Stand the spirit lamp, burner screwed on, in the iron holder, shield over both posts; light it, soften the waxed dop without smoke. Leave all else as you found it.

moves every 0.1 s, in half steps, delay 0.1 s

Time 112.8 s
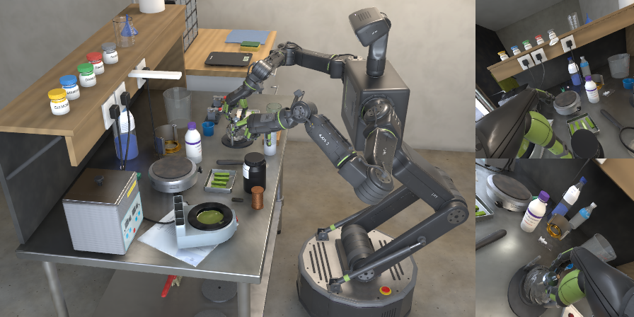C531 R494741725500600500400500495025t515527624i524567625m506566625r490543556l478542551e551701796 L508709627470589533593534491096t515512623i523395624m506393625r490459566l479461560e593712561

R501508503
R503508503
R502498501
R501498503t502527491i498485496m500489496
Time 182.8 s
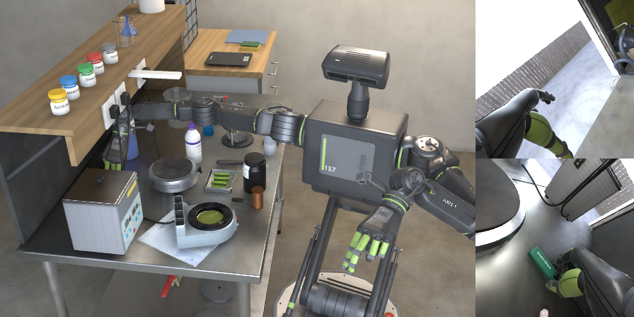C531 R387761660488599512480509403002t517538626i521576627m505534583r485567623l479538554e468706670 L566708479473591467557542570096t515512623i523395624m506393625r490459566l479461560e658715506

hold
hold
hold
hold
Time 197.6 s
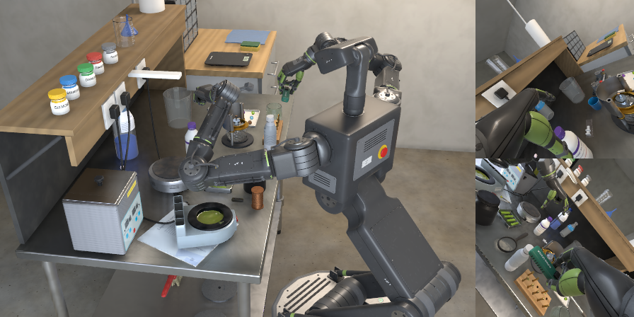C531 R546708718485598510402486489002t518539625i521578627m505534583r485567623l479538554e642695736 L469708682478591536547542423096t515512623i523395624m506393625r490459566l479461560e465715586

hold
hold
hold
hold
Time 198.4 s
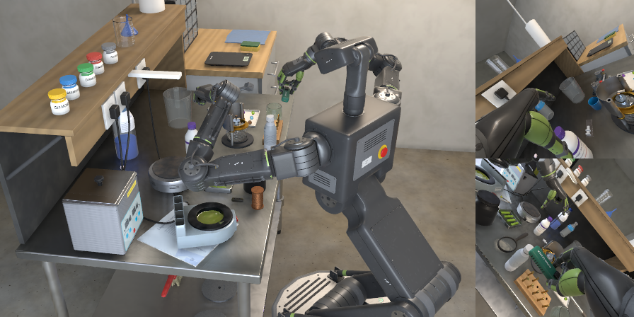C531 R546708718485598510402486489002t518539625i521578627m505534583r485567623l479538554e642695736 L469708682478591536547542423096t515512623i523395624m506393625r490459566l479461560e465715586

hold
hold
hold
hold
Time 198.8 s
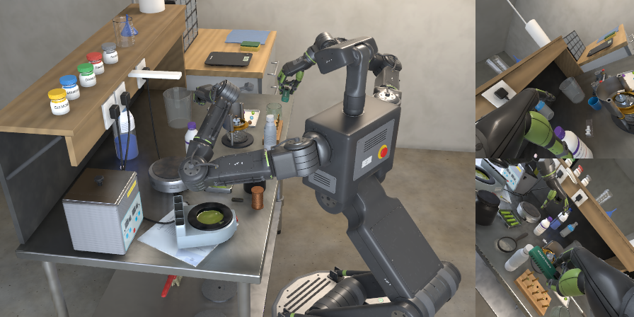C531 R546708718485598510402486489002t518539625i521578627m505534583r485567623l479538554e642695736 L469708682478591536547542423096t515512623i523395624m506393625r490459566l479461560e465715586

hold
hold
hold
hold
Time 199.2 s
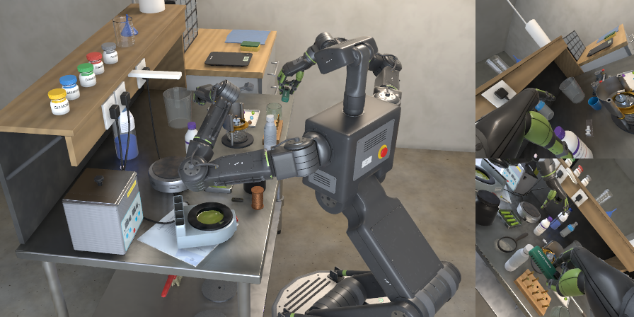C531 R546708718485598510402486489002t518539625i521578627m505534583r485567623l479538554e642695736 L469708682478591536547542423096t515512623i523395624m506393625r490459566l479461560e465715586

hold
hold
hold
hold
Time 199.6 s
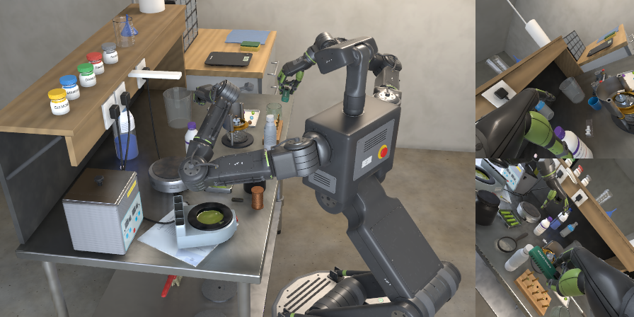C531 R546708718485598510402486489002t518539625i521578627m505534583r485567623l479538554e642695736 L469708682478591536547542423096t515512623i523395624m506393625r490459566l479461560e465715586

hold
hold
hold
hold
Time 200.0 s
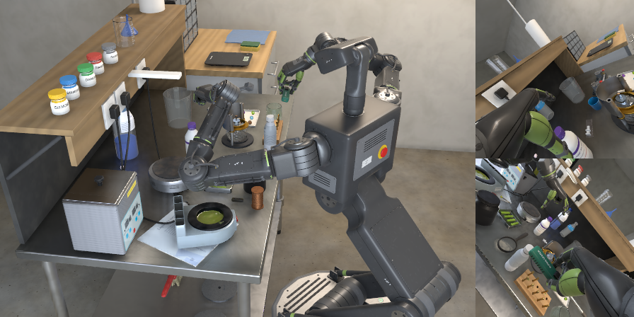C531 R546708718485598510402486489002t518539625i521578627m505534583r485567623l479538554e642695736 L469708682478591536547542423096t515512623i523395624m506393625r490459566l479461560e465715586

hold
hold
hold
hold
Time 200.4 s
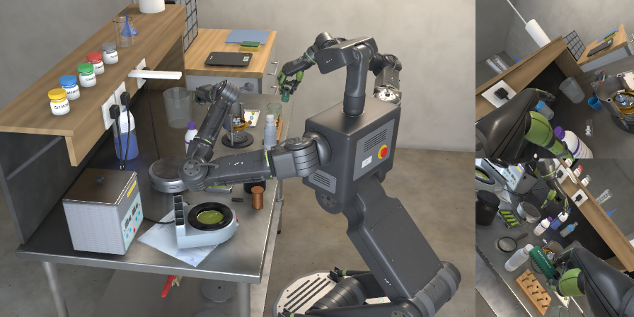C531 R546708718485598510402486489002t518539625i521578627m505534583r485567623l479538554e642695736 L469708682478591536547542423096t515512623i523395624m506393625r490459566l479461560e465715586

hold
R471502473491494501500 L490514535502510488500
R441508450482488502500 L479530569502520475500
R425512441478484501500 L473538575502522469500
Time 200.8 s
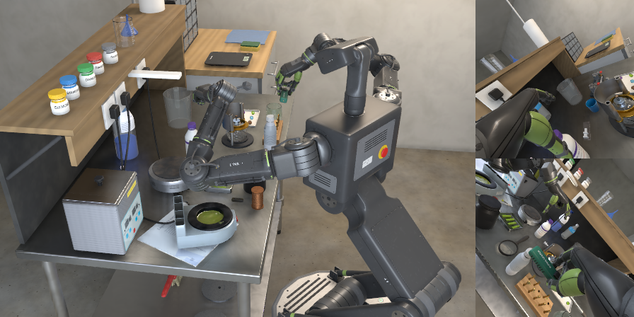C531 R542709714484599505402485486002t518539625i521578627m505534583r485567623l479538554e640696737 L468711687485592537546540420096t515512623i523395624m506393625r490459566l479461560e465716587

R427510442478484503500 L476532566506522468500
R430508438478484503500 L482532559509520467500
R433508437478484503500e428512501 L484532560509520467500
R431510437480484504500 L480534571506518468500
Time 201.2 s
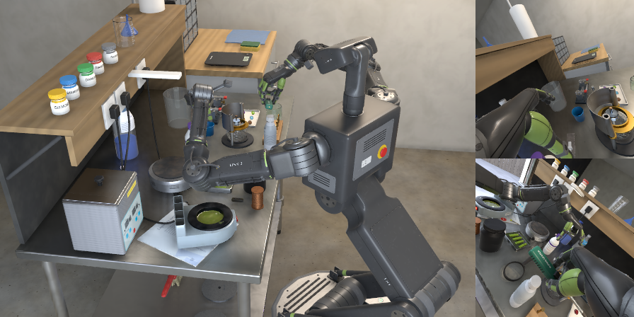C531 R526711701484598487404481477002t518539625i521578627m505534583r485567623l479538554e623698739 L464719702513590540541532415096t515512623i523395624m506393625r490459566l479461560e467721595

R429510440480486504500 L472530583506518468500
R429512440477486505500 L473518581506518468500
R434510444479486506500 L477508568506516470500
R462504464487490502500 L489500539504510480500
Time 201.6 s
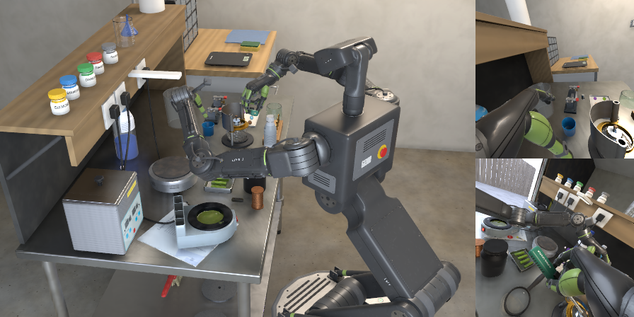C531 R510714688484594470408475470002t518539625i521578627m505534583r485567623l479538554e607702737 L460725719540583540536526410096t515512623i523395624m506393625r490459566l479461560e471723610

R490498486 L498496512
R503496497
R504498499501502503500
R502498501
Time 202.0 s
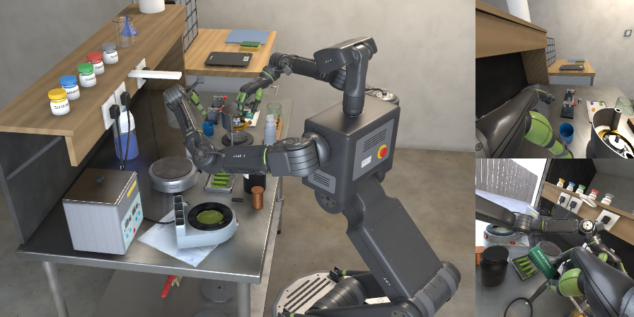C531 R507715685484593466409473469002t518539625i521578627m505534583r485567623l479538554e601705736 L459724722546579539535525410096t515512623i523395624m506393625r490459566l479461560e474721617

hold
hold
hold
L505496497
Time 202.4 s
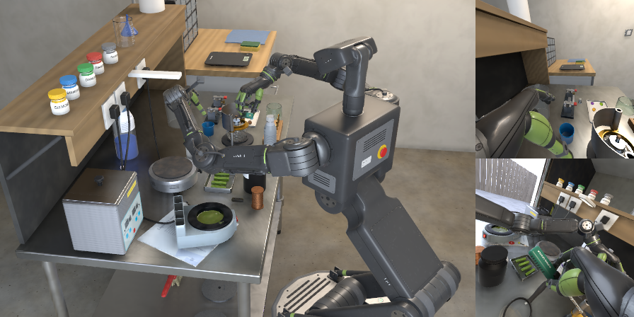C531 R507715685484593466409473469002t518539625i521578627m505534583r485567623l479538554e601705736 L459725722546579539535525410096t515512623i523395624m506393625r490459566l479461560e474721617

R504496499
L504498499
hold
hold
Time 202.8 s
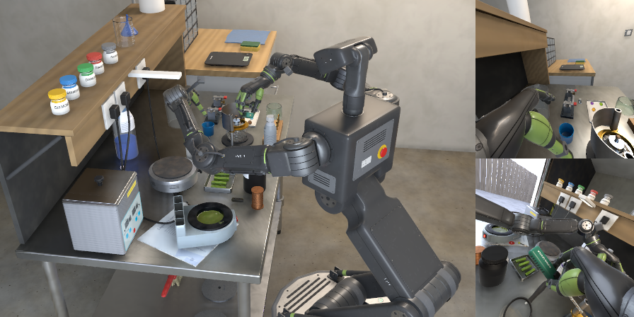C531 R507715685484593466409473469002t518539625i521578627m505534583r485567623l479538554e601705736 L459724722546580539535525410096t515512623i523395624m506393625r490459566l479461560e474721617

hold
hold
hold
hold
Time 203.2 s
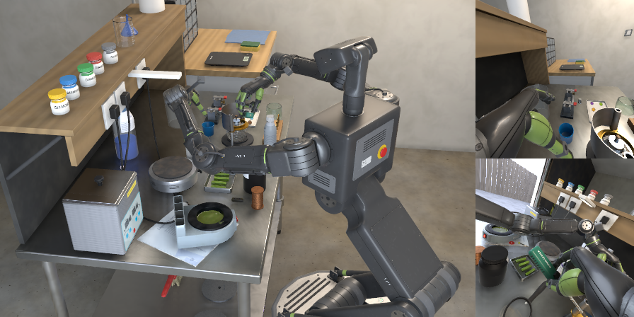C531 R507715685484593466409473469002t518539625i521578627m505534583r485567623l479538554e601705736 L460724722546580539535525410096t515512623i523395624m506393625r490459566l479461560e474721617

Rt499494501i500499500r500499500
Rt498491502i500499500r500499500
Rt498489502i500501500
Rt499492501i500501500r500501500
